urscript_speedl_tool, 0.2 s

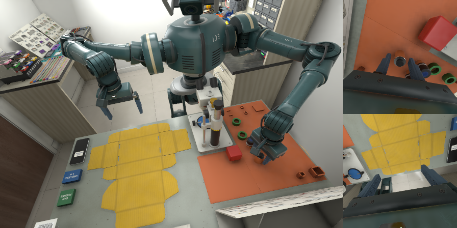R -239 421 424, 0 100 0, -99 0 -15, 110. L 270 625 313, 0 100 0, -40 0 92, 47. Base. Camera 667, -10 73 68, 99 14 0

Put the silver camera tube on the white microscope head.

speedl(in_tool([0.000, 0.000, 0.000, 0.00, 0.00, 0.00]), a=5) # right
rq_move(0) # right
speedl(in_tool([0.000, 0.000, 0.037, 0.00, 0.00, 0.00]), a=5) # left
rq_move(145) # left
set_base([0.000, 0.000, 0.00])
